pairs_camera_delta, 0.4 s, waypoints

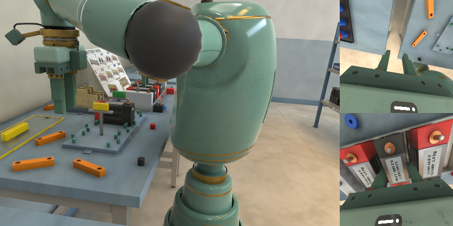R -136 -147 1460, -5 95 30, 15 -29 94, 56. L -217 -17 551, -5 95 31, 14 -30 94, 34. Base. Camera 397, 5 -95 -30

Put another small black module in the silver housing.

R: position x=+0 y=+1 z=-1 rotation rx=+0.1 ry=+0.0 rz=+0.1 grip=+15 | L: position x=+0 y=+0 z=-1 rotation rx=+0.1 ry=+0.0 rz=+0.0 | base forward=+0 left=+0 turn_left=+0.0
